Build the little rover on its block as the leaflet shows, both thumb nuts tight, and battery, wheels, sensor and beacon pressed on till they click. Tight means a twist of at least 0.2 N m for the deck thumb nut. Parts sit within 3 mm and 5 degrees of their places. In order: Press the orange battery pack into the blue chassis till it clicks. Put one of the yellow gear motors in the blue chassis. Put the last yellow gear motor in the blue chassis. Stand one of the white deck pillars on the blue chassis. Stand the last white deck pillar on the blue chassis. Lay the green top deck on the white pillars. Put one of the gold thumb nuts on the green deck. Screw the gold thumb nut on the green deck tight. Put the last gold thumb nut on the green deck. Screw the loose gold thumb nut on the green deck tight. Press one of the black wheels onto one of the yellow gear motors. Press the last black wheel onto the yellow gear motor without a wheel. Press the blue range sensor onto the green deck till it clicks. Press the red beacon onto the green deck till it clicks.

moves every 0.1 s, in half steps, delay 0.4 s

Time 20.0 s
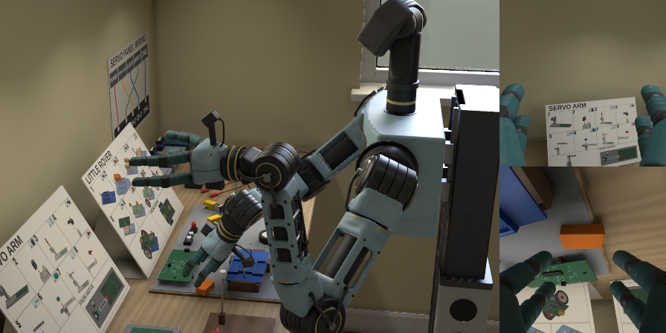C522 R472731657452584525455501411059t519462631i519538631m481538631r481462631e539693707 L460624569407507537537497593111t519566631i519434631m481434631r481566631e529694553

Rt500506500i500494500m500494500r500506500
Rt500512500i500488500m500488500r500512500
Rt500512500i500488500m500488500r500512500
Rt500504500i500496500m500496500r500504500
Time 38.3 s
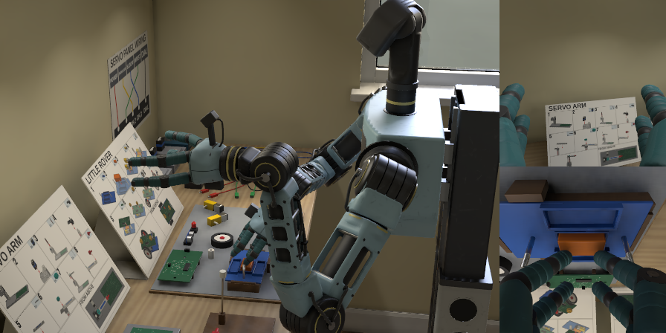C522 R497725671447584508484500401020t519482632i519519631m481518631r481482631e556694736 L460624569407507537537497593111t519566631i519434631m481434631r481566631e529694553

R497446527500480486500t499483499i500517500m500517500r500483500
R494460551498462472500t500474500i500527500m500527500r500474500
R489478571500448461500t500478500m500522500
R487492582501438456500
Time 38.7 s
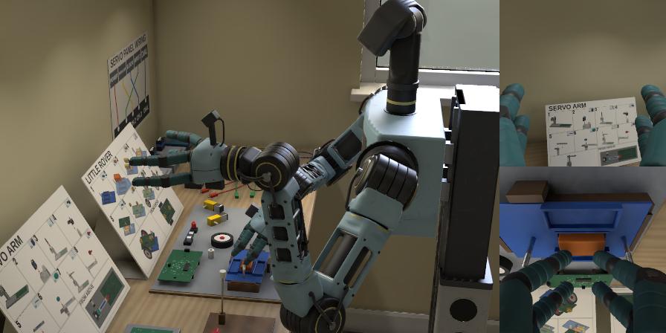C522 R497725671446584508484500401019t519482632i519518631m481518631r481482631e555694736 L460624569407507537537497593111t519566631i519434631m481434631r481566631e529694553

R484498585504436453500
R484500585508434453500r500497500
R483502583514434454500
R481504581518434456500
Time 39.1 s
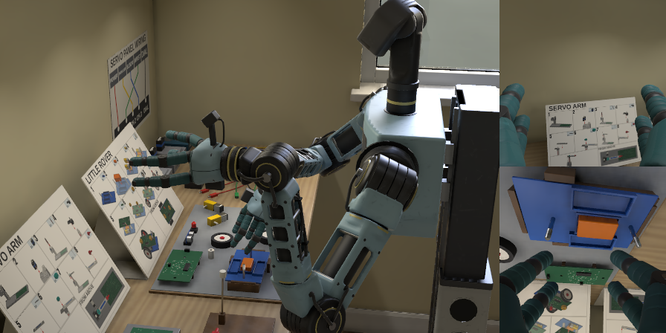C522 R496718678459591499505501400068t519457631i519541632m481541631r481459631e556686745 L460624569407507537537497593111t519566631i519434631m481434631r481566631e529694553

R480506580523432459500
R479506578527432462500
R477506575531432464500e447460484
R477506572535434466500e444444486
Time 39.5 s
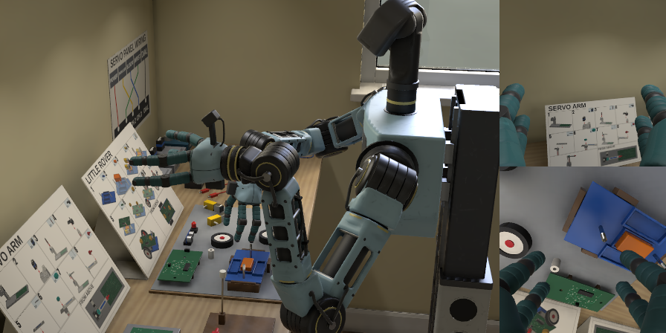C522 R494718690482598493537500407074t519455631i519545631m481544631r481455631e554680749 L460624569407507537537497593111t519566631i519434631m481434631r481566631e529694553

R477506572538434471500e445434487
R477506572542434476500e452436487
R479508571544434479500e464452486
R481508570545434483500e471464486
